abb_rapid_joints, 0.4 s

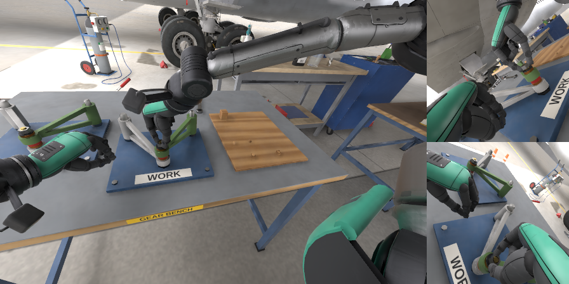R joints 156 45 -138 123 88 -42 55, 501 -116 93, -2 1 -100, 94 35 -1, 6, tips 14 32 124, 16 61 126, 6 45 64, -10 41 57, -22 41 51. L joints -67 125 64 119 -10 -10 100, 532 10 55, 36 -47 -80, -48 65 -59, 0, tips 15 -41 123, 21 -51 125, 4 -50 125, -12 -51 122, -27 -53 110. Torso joints 179. Base. Head -31 30. Camera 169 -47 372, 63 -45 -64, -51 -86 11
T_ROB_R: MoveAbsJ [155.6,44.8,-138.3,122.7,87.7,-42.1,54.8], vmax, fine, tool0;
T_ROB_R: g_MoveTo 5.6;
T_ROB_R: Set_thumb [14.2,32.0,124.2];
T_ROB_R: Set_index [15.7,60.7,125.5];
T_ROB_R: Set_middle [6.5,44.6,63.6];
T_ROB_R: Set_ring [-9.9,40.8,57.1];
T_ROB_R: Set_little [-21.6,41.3,51.3];
T_ROB_L: MoveAbsJ [-67.3,125.2,64.0,119.2,-9.9,-9.9,99.6], vmax, fine, tool0;
T_ROB_L: g_MoveTo 0.0;
T_ROB_L: Set_thumb [14.7,-41.2,123.5];
T_ROB_L: Set_index [21.1,-51.1,125.4];
T_ROB_L: Set_middle [4.0,-49.9,124.5];
T_ROB_L: Set_ring [-12.3,-51.2,121.7];
T_ROB_L: Set_little [-27.1,-52.6,109.5];
Set_torso [178.9];
Set_base [0.0,0.0,0.0];
Set_head [-31.1,29.6];

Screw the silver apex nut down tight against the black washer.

T_ROB_R: MoveAbsJ [145.0,32.6,-124.2,118.1,82.5,-78.1,109.8], vmax, fine, tool0;
T_ROB_R: g_MoveTo 0.0;
T_ROB_R: Set_thumb [17.3,47.5,119.5];
T_ROB_R: Set_index [18.3,44.1,119.7];
T_ROB_R: Set_middle [6.4,44.6,63.5];
T_ROB_R: Set_ring [-9.9,43.4,55.4];
T_ROB_R: Set_little [-21.2,41.4,51.0];
T_ROB_L: MoveAbsJ [-67.3,125.1,64.1,119.3,-9.9,-9.9,99.6], vmax, fine, tool0;
T_ROB_L: Set_thumb [15.5,-43.9,122.6];
T_ROB_L: Set_index [20.8,-49.1,124.5];
T_ROB_L: Set_middle [4.0,-49.7,124.4];
T_ROB_L: Set_ring [-12.3,-51.1,121.7];
Set_base [0.0,0.1,0.0];
